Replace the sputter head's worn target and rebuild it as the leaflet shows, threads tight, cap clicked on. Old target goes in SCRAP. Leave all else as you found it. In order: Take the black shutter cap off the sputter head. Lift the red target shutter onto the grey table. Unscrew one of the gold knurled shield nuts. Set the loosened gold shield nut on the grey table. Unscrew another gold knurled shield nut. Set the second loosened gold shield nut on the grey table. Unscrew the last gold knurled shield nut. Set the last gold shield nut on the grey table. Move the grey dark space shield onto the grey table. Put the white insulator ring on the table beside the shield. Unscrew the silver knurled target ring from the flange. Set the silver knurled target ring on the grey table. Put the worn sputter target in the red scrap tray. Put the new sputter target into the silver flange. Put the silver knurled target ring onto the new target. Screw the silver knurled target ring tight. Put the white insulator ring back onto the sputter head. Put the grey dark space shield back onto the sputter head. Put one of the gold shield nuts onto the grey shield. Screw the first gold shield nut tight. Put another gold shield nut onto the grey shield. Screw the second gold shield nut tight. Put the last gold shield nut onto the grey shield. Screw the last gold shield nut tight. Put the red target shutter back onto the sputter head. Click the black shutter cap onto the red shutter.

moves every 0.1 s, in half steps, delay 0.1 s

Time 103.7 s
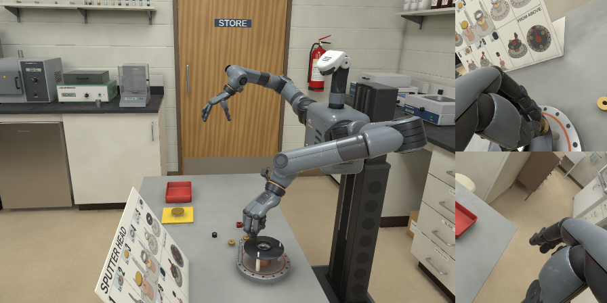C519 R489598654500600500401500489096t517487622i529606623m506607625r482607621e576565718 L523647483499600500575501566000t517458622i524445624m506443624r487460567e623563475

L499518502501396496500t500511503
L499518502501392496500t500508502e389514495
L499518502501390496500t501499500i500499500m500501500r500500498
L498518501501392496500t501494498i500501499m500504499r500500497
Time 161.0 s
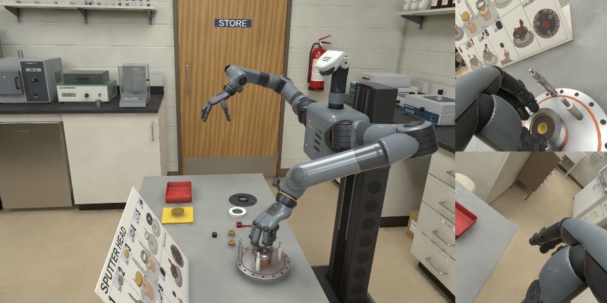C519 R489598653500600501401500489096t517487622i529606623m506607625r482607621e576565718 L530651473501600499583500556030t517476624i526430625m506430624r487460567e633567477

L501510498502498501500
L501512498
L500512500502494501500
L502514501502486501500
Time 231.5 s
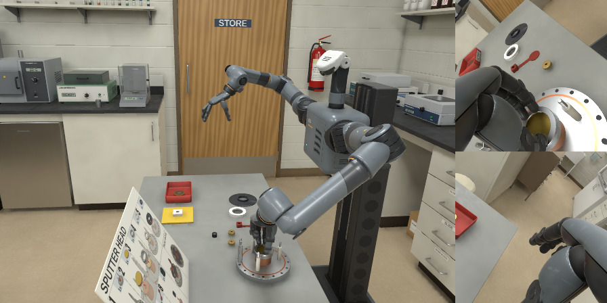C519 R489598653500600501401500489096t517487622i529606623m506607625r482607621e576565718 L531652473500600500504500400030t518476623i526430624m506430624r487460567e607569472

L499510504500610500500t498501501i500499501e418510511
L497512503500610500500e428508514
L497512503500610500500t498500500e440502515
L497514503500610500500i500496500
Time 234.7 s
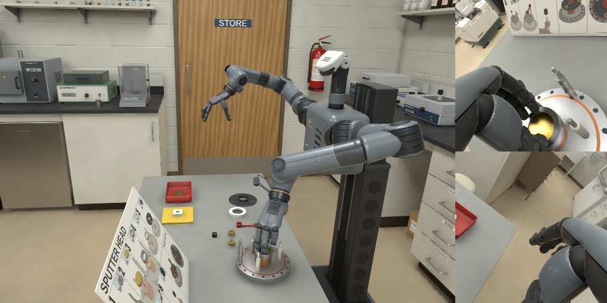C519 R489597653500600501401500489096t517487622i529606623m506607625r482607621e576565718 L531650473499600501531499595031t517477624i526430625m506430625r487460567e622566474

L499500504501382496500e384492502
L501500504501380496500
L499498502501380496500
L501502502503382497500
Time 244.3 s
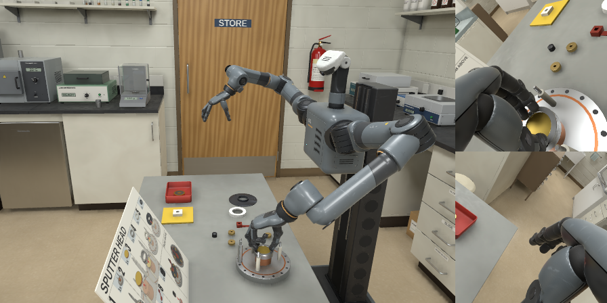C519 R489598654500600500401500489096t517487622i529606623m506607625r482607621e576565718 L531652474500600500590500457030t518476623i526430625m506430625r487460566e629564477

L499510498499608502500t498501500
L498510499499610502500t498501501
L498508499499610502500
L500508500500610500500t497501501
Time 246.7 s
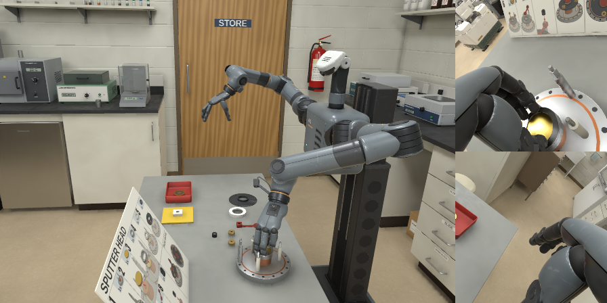C519 R489598653500600500401500489096t517487622i529606623m506607625r482607621e576565718 L530652473499600500552501586030t516477623i526430625m506430624r487460566e621566474

L500504500500580500500
L501494496500538500500m500497501
L501490496500510500500i500499500
Lt499501500i500498500
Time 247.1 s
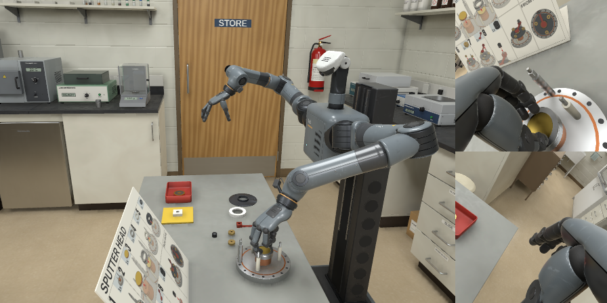C519 R489598653500600501401500489096t517487622i529606623m506607625r482607621e576565718 L530651473500600500584500555029t518476624i525432625m506430625r487460566e633567477

hold
Lm500501500
Lt500500499
hold
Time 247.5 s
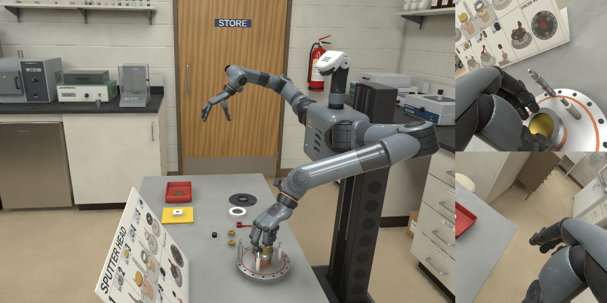C519 R489597653500600501401500489096t517487622i529606623m506607625r482607621e576565718 L531651473500600500584500554030t517477624i526430625m506430625r487460566e634567477

L500500500500496500500
L500500500500478500500
L500502500501454498500
L499502502501424498500
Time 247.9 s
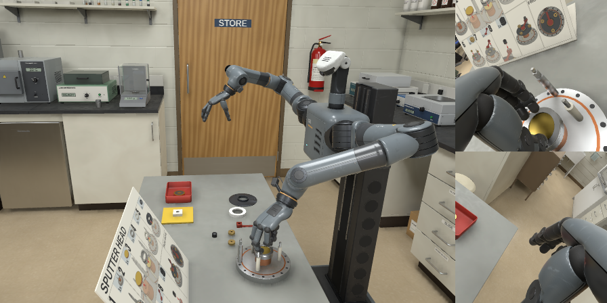C519 R489597653500600501401500489096t517487622i529606623m506607625r482607621e576565718 L531651473500600501577500564030t517476623i526430625m506430625r487460566e633567477

L499502502501402498500m500499500
L498502499501392498500
L498502499501390498500
L499500502501390498500
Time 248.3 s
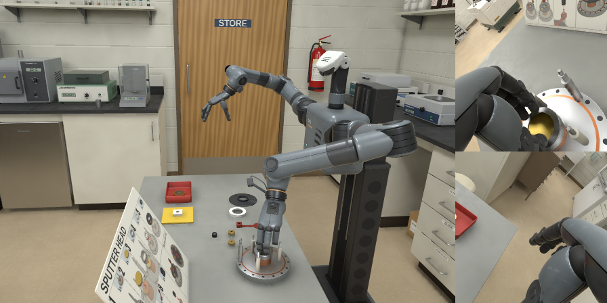C519 R489598653500600501401500489096t517487622i529606623m506607625r482607621e576565718 L530651473499600501515499599030t517476623i526430625m506430625r487460566e617565474

L501500502501390496500
L501500502503390497500e411504509
L499500504503390497500
L499500504503390497500
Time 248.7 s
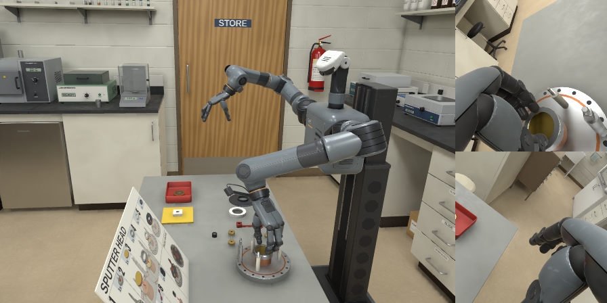C519 R489598653500600501401500489096t517487622i529606623m506607625r482607621e576565718 L531650473499600500430499571030t517476623i526430625m506430625r487460566e592566474

L501502502503390497500
L500500500502390499500
L500500500502392499500
L502500501502392501500e499514498
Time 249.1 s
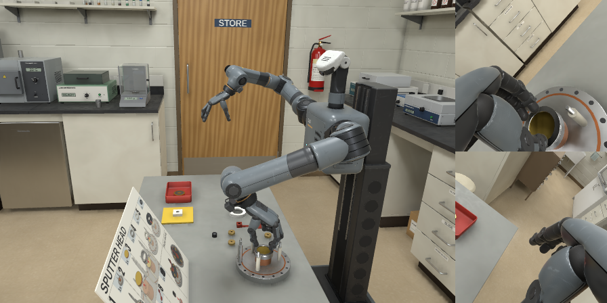C519 R489598653500600501401500489096t517487622i529606623m506607625r482607621e576565718 L531651473500600500400500507030t517476623i526430625m506431624r487460566e586570475

L501498498502390501500
L501498498502390501500
L501500496502390501500
L501498496502390501500
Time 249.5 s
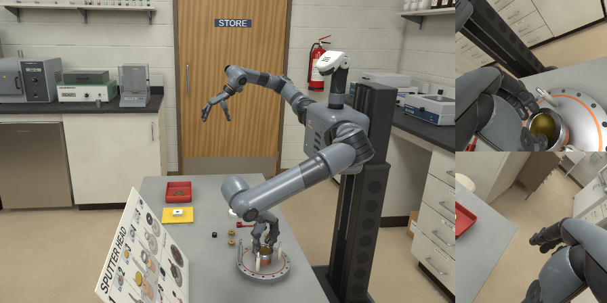C519 R489598653500600501401500489096t517487622i529606623m506607625r482607621e576565718 L531651474500600499426500432030t517476623i526430625m506430624r487460566e588573474

L501498496502390501500
L501498498501390502500
L501500498501390502500
L501500498503390503500
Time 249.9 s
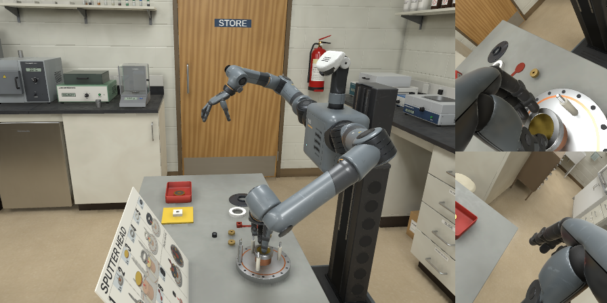C519 R489598653500600501401500489096t517487622i529606623m506607625r482607621e576565718 L531651474501600499499499400030t517476623i526430625m506430624r487460566e602571472

L501500498501390502500
L501500498501390502500
L501500498501392502500e583476522
L502498499499398502500
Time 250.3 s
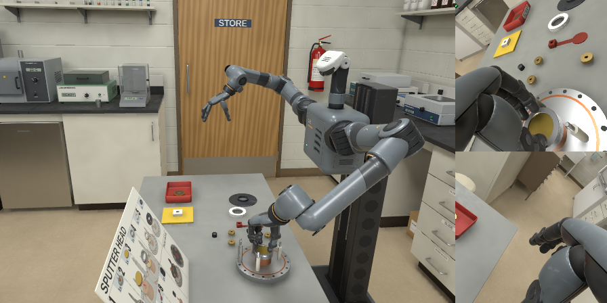C519 R489598653500600501401500489096t517487622i529606623m506607625r482607621e576565718 L531652474501600500573499431030t517476623i526430625m506430624r487460566e620566474

L500498500499404502500
L500502500499432502500
L499508502499470502500
L500512500499496502500
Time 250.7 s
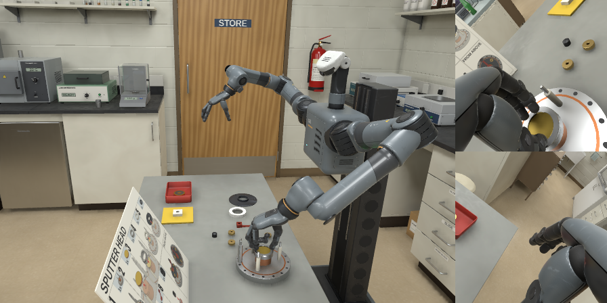C519 R489598653500600501401500489096t517487622i529606623m506607625r482607621e576565718 L531652474500600500599500484030t517476623i526430625m506430624r487460566e630560478

L498510499499510502500
L500510500500528500500
L501510498500552500500
L501510498500576500500t499500501
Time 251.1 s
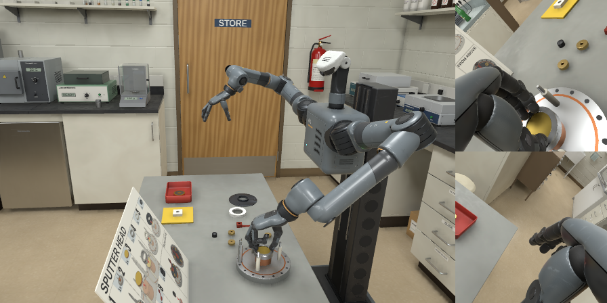C519 R489597654500600500401500489096t517487622i529606623m506607625r482607621e576565718 L531653474500600500596500470030t518476623i526430625m506430624r487460566e629562478

L501510498498596501500t498500501
L501510498498606501500
L498510499499610502500
L498508499500610500500t498502500
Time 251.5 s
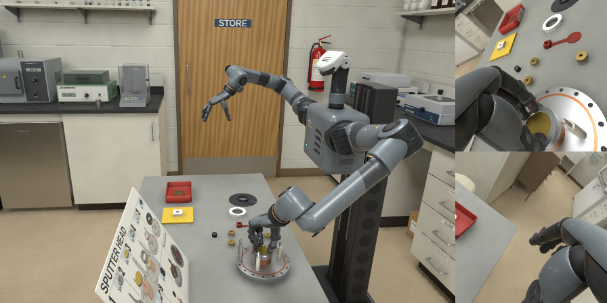C519 R489598654500600500401500489096t517487622i529606623m506607625r482607621e576565718 L531652474500600500544500410029t517476624i526430625m506430624r487460566e615568473

L498508499500610500500t498502500e406524494
L498508501500610500500e409522500
L498508501498610499500e417518507
L499510502498610499500i500499500e427512511
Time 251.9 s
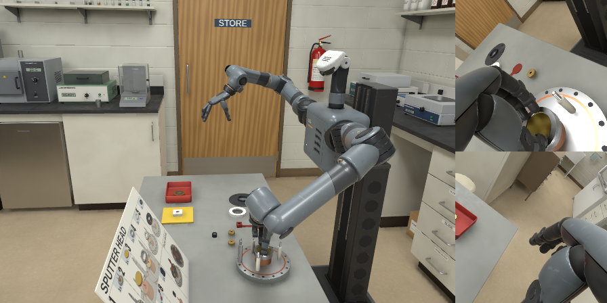C519 R489598653500600501401500489096t517487622i529606623m506607625r482607621e576565718 L531652473499600500476500403030t517477624i526431625m506430624r487460566e601571472

L499510502500610500500i500498500e434506513
L500510500500610500500e451500514
L498512501498610499500e463496513
L498512501498610499500i500497501e474490512
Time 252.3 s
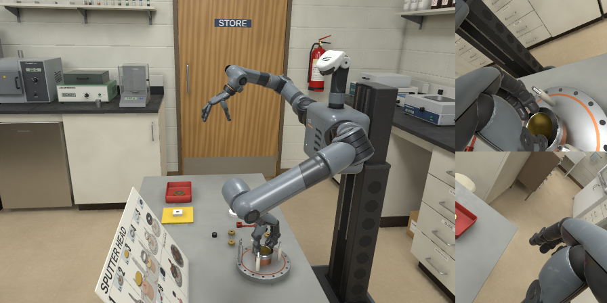C519 R489598653500600501401500489096t517487622i529606623m506607625r482607621e576565718 L531652473499600500413499450030t517477624i526431624m506430624r487460566e588572474

L499512502500608500500
L498512499500608500500
L499512498500610500500t500499500i500498501
L502514492499610502500t501499500
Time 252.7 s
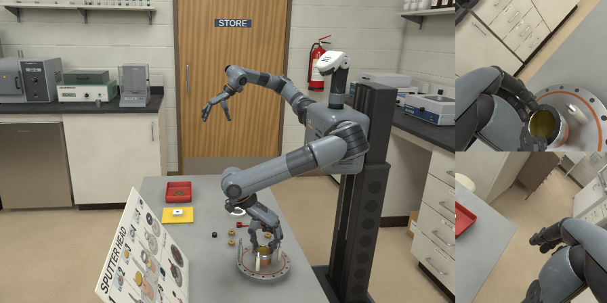C519 R489598654500600500401500489096t517487622i529606623m506607625r482607621e576565718 L530652474500600500404500528031t516477624i526426625m506434624r487460566e585569476

L502514492501610502500i500502500m500495501
L500514494499610502500i500502500m500498500
L497514495499610502500
L497512495500610500500
